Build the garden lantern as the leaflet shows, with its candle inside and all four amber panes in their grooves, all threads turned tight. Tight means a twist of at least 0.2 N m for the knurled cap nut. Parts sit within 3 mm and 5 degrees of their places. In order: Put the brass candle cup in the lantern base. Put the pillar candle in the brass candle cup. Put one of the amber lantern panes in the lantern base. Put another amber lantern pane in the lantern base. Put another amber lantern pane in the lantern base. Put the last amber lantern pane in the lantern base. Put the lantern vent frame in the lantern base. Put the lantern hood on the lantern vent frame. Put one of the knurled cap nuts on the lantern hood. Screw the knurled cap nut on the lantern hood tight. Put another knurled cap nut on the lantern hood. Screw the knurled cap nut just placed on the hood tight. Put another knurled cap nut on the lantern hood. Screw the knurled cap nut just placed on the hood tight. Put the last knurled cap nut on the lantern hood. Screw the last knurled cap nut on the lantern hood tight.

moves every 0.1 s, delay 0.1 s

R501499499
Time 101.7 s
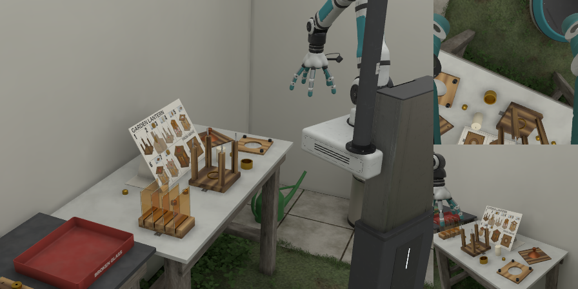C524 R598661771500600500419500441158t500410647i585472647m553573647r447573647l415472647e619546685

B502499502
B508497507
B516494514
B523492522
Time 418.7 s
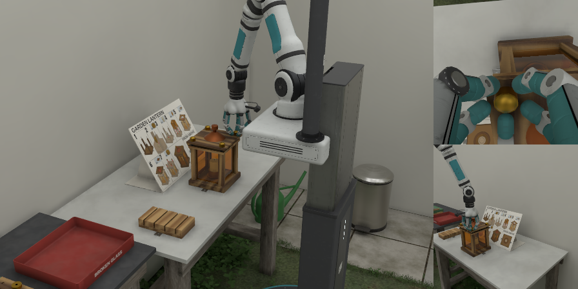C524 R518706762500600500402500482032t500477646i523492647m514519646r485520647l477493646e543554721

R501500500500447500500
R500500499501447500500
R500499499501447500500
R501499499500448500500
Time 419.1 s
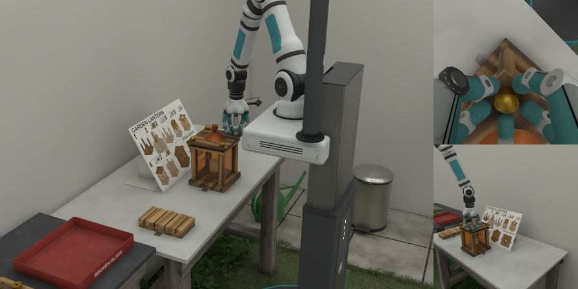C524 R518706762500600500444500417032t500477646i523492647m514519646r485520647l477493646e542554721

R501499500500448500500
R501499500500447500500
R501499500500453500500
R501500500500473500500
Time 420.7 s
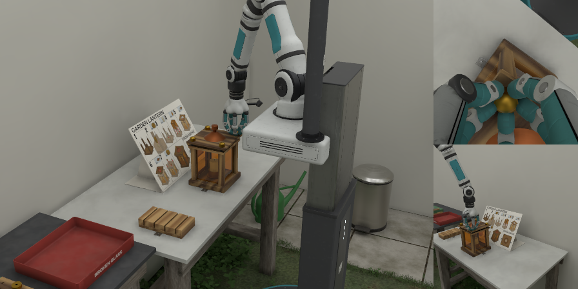C524 R518706762500600500422500437019t500483647i516494647m511514647r490514647l484494647e542554722

R500499500500553500500i479507486l521508486
R500499500500553500500
R500499500500553500500
R500499500500553500500
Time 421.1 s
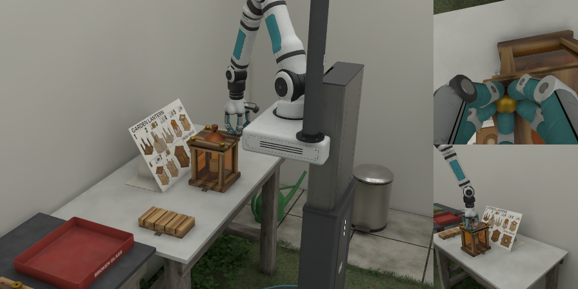C524 R518707762500600500401500511018t500484647i516495646m511514647r490514647l484494647e542554722

R500498500500553500500
R500498500501553500500
R500499500501553500500
R500499500500553501500
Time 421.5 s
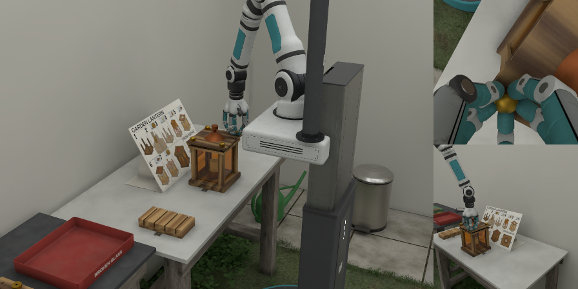C524 R518707762500600500438500579018t500484647i516495646m511514647r490514647l484494647e542554721

R501498501500553501500
R501498501500554500500
R501499501500554500500i479506486m484483485r514481485l520509486
R501498501500553500500
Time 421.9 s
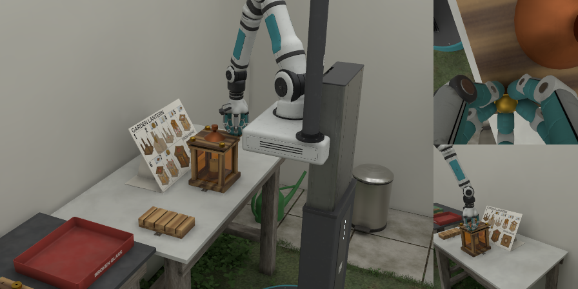C524 R518707762500600500514500599018t500484647i516495646m511514647r490514647l484494647e542554722

R501498500500553500500
R501499500500553500500
R501498500500553500500
R501498500501553500500
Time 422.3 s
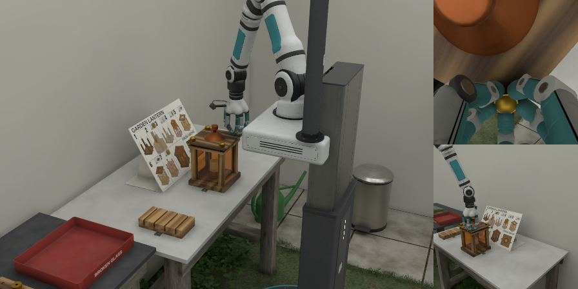C524 R518707762500600500580500560018t500484647i516495646m511514646r490514647l484494647e542554722

R501498500501553500500
R502498500500553501500
R502498500500553501500m482484486r512480486
R502498500500554500500i480509487r510479486l521505487
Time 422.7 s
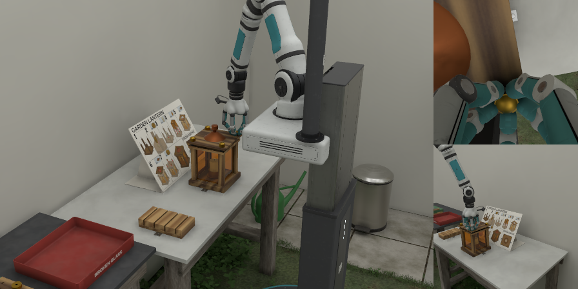C524 R518707762499600500599501485019t500484647i515492646m513513647r493516646l484498646e542554722

R501498500500553500500i483512488m480486486r507477486l522501487
R501498499500540500500i486516489r504475486l524496487
R501498499500519500500i487517489m478489487r502473486l524493487
Ri488519489m477490487r500472486l524491487
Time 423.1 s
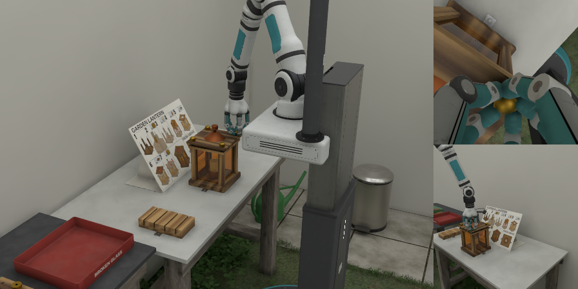C524 R518707762500600500570500428018t500484647i511489645m513510646r497518646l483502646e542554722

Rt501516490i488520489m477491487l525490487
Rt501516490i489521489m476491486r499471485l525489486
Rt501516490i489522489r498471485l526488486
hold
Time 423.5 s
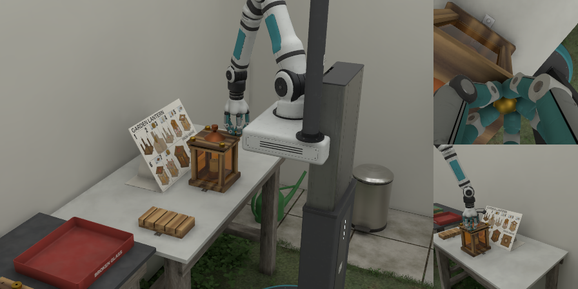C524 R518707762500600500570500428017t500484647i512489645m512511646r496517646l483500646e542554722

R501497499t501517490i488523488m477491487r499471485l526489486
hold
hold
R500497498500501500500t501512493i488512491m486491491r505481489l520495490
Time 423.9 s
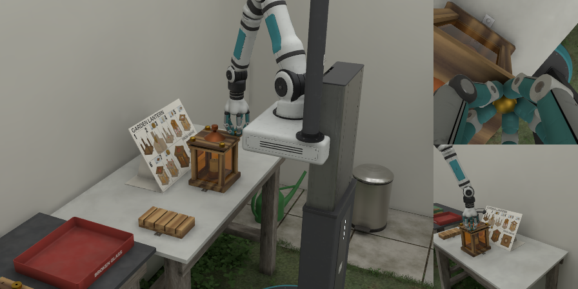C524 R518707762500600500570500428017t500484647i513491646m509513646r494516646l483496647e542554722

R500497498500500500500t500504498i497504498m496497498r500494498l506499498
Rt500499500i500499500m501500500r500501500l500501500
R500497499500498500500l499501500
R500498499500487500500t500500499i500500499m500501499r499500499
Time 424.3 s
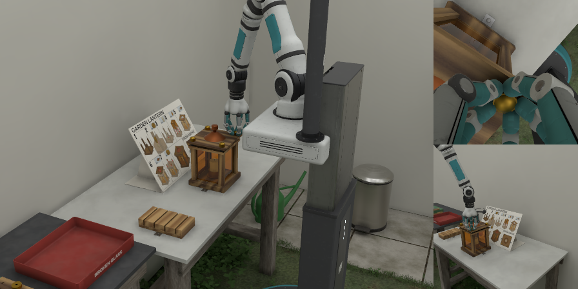C524 R518706762500600500571500429021t500482647i514489646m511514647r494518647l482496647e543554721

R501499499500477500500t500500499i501501499r499500499l499500499
R501499499500472500500t500497499i503500499m501502499r497502499l497499499
R501499499500473500500t500494500i506501500m503504500r495503500l496498500
R501499499500483500500i507502500m504505500r494502500l497497500
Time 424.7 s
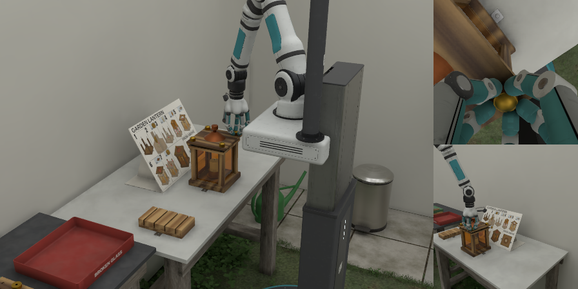C524 R518706762500600500590500457024t500480646i517490646m511516646r493519646l480496646e542553721

Rt500497500i505502501m502503500r495500501
R501499500500499500500t500501500i502502501
Rt500501500
Rt500502500r500498500l502500500
R501500500500501500500t500504500i496502500m498497501r502496500l505501500
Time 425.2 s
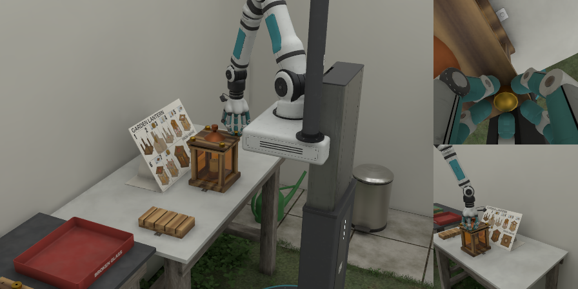C524 R518706762500600500594500466031t500477647i522492647m514519646r487519647l478493647e543553721

Rt500505500i495502500m496494501r503495500l506502500
R501499499500502501500t500505500i495502500m494491500
R501499499t500505500i495502500m497495500r503495500l505502500
R501500500500502500500t500500499i495502500m499499499r503495500l501500500
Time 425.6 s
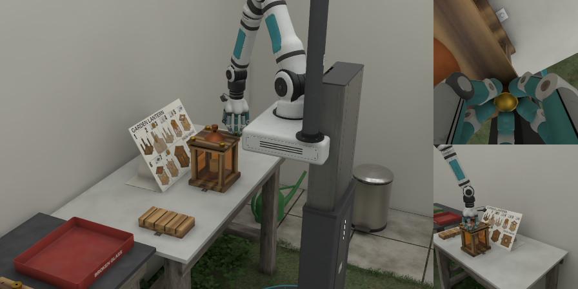C524 R518706762500600500593500464022t500481647i518494647m511515648r489515647l482494647e543553721

Rt500507496i492503495m494492494r505493495l509503495
R501500500500502500500t500513493i484505490m489485489r510487490l517505489
Rt500517490i478507484m485480484r513481484l523507484
R500499500500501500500t500514492i482506488m488483488r511484488l519506488
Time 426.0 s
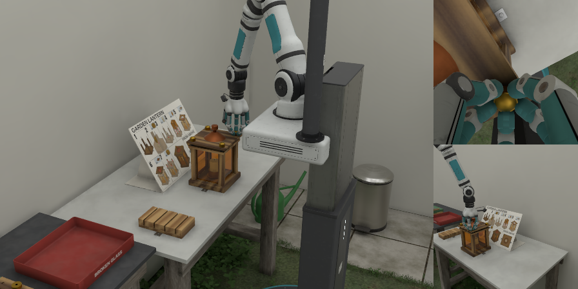C524 R518706762500600500592500462019t500482646i516494647m510514647r491514646l484495646e543554721

R501499500500503500500t500511494i485505491m490486491r508487491l515505491
R501499500501509500500m491486491
R501499500500514500500
R501499500500517500500t500513494i484507490m489485490r508484490l517504490
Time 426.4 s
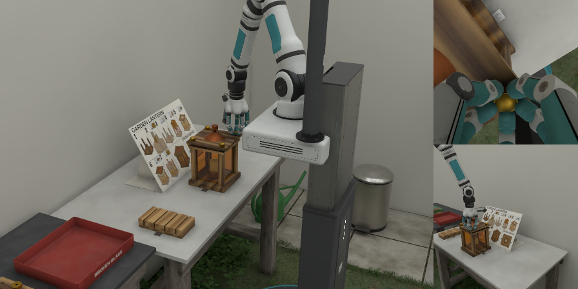C524 R518706762500600500589500454019t500482646i516493646m511514646r492515646l484496646e542554721

R501499500500517500500t500514492i482509488m486484488r509482488l520504488
R501499500500513500500t500515492i481510487m485484487r508480487l522503487
R501499500500509500500t500515491i481512486r508479486l523501486
R500499500500506500500i482513487m484485487r507478486
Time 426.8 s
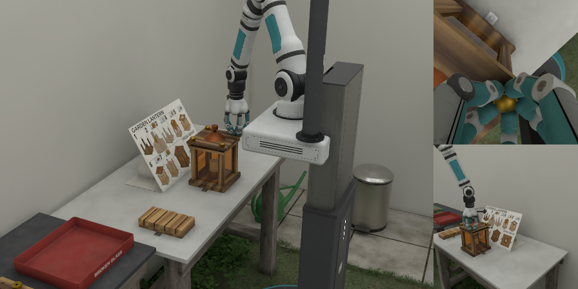C524 R518706762500600500577500436018t500483646i515491646m512512646r493516646l483498646e542554722

R500499500500506500500i482514487m483485487r506478486l523499486
R501499500500506500500
R501499500500506500500i483515487m482486487r504476487l524497487
hold
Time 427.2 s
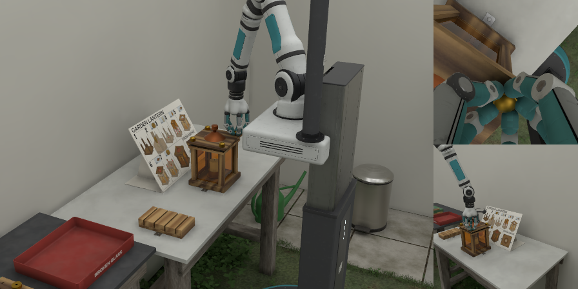C524 R518707762500600500572500430017t500483646i514491646m512511646r494516646l483498646e542554722

Ri483517487m481487488r503476487l524496487
Ri484518486m481488487r503475486l524495486
hold
Ri484519487m480488487r502474486l525494486
hold
R500498500t500508496i490509494m491493494r503487493l512500494
Rt500501500i499500500m500499500r501500500l500501500
Rt500499500i501500500m500501500r500501500l499500500
R501498500m500501500r499500500
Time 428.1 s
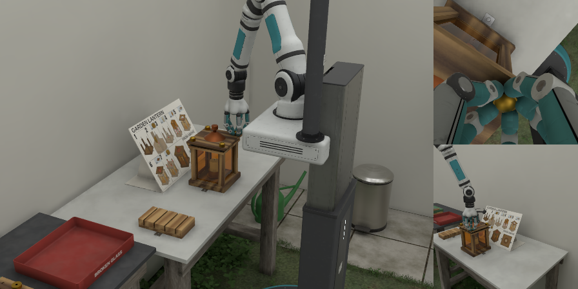C524 R518706762500600500571499429019t500482646i515490646m513511646r494517646l483499646e542554722

Rt500499499i501501499r499499499l500498499
Rt500499499i501500499m500501499r499499499l500498499
Rt500495499i505499499m502504499r496503499l496497499
Rt500493500i509500500m504509499r492505499l493495500
Rt500494501i508501501m502508500r491504500l493495501
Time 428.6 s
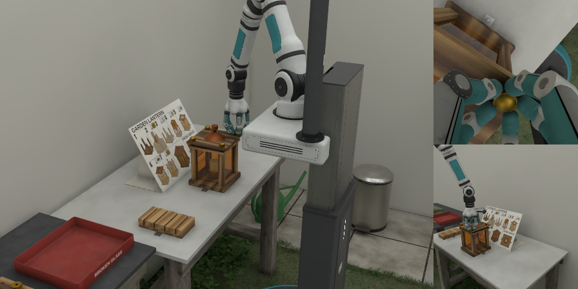C524 R518706762500600500570500429024t500480645i517490645m514513646r492519646l480497646e542554721

R501500500r494502501l496496501
Ri502501501
hold
Ri501501500r500499500
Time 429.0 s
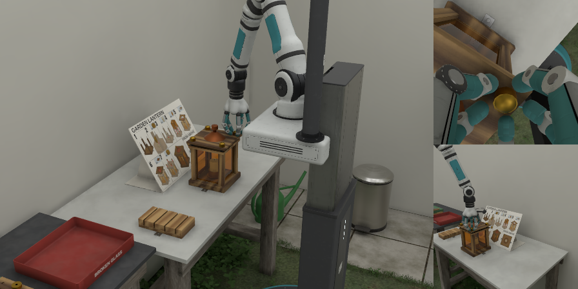C524 R518706762500600500570500429037t500474646i525491646m516521646r484522646l475492646e542554722

hold
R501498499t500498500i502500500m501502500r499501500l498499500
R501487499t500494500i506498500m503505500r497504500l495498500
R501473499t500491500i509497500m505508500r495507500l492497500
R501460499501501501500t500489500i511497500m506509500r494509500l490497500
R501453500t500489500i511496500m507510500r493510500l489496500
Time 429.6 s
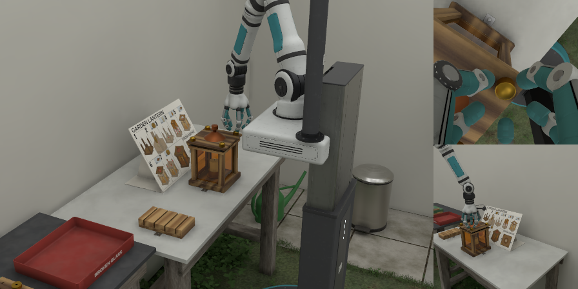C524 R518699762500600500570500428049t500467646i531490646m519526646r481526646l469490646e545551717

R501451500500500500500t500492500i508497500l491497500
R501453500
R501460500
R501470500
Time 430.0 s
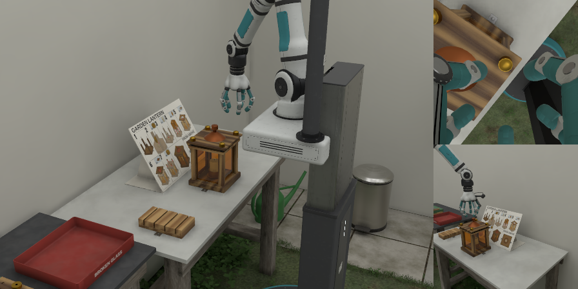C524 R518678762499600501570501428069t500458646i540487646m525534646r475534646l460487646e555544701

R500484500
hold
hold
hold
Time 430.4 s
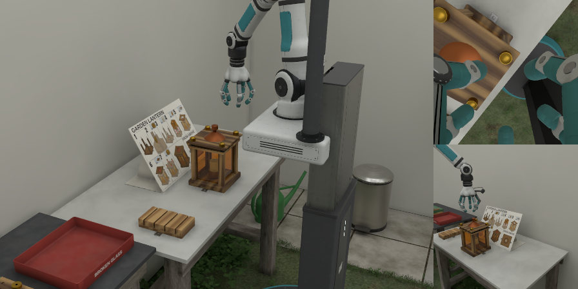C524 R518672762500600501570501428070t500457646i541487646m525535646r475535646l459486646e558543696

hold
hold
hold
hold
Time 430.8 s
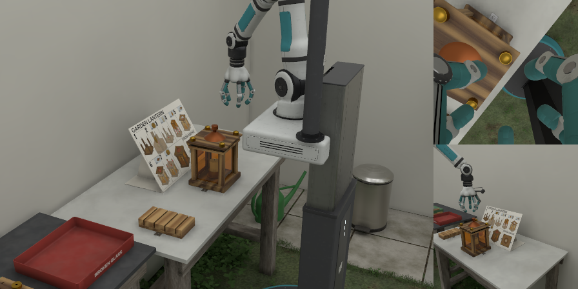C524 R518672762500600500570500428070t500457646i541487646m525535646r475535646l459486646e558543696

hold
hold
hold
hold
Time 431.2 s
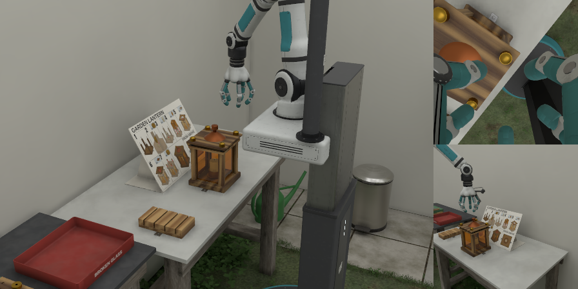C524 R518672762500600500570500428070t500457646i541487646m525535646r475535646l459486646e558543696

done
